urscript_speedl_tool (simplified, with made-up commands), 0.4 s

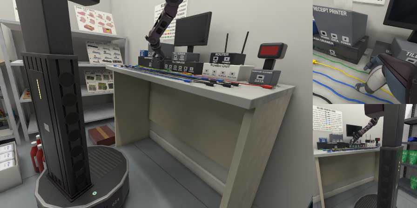R -2 28 1075, -30 85 44, 82 0 57, 27, tips 13 12 104, 13 67 105, 6 36 62, -8 34 55, -18 33 50. Base. Camera 939, 2 31 95, 100 -6 0

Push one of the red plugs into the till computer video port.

speedl(in_tool([-0.197, 0.006, -0.126, -0.01, 0.00, 0.02]), a=5)
rq_move(170)
set_thumb([0.000, 0.000, 0.000])
set_index([0.000, 0.000, 0.000])
set_middle([0.000, 0.000, 0.000])
set_ring([0.000, 0.000, 0.000])
set_little([0.000, 0.000, 0.000])
set_base([0.000, 0.000, 0.000])
